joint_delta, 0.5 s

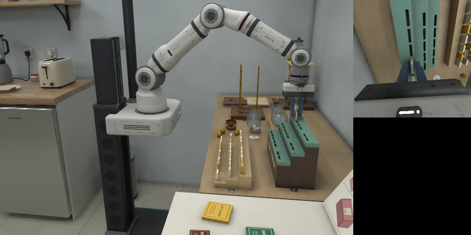R joints 13 44 76 0 59 -103, 688 -143 194, 0 1 -100, -100 0 0, 18. Torso joints 541. Base. Camera 445 -1396 577, -18 93 -31, 98 18 -3

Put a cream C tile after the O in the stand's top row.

R499472498500530501500 B500500500
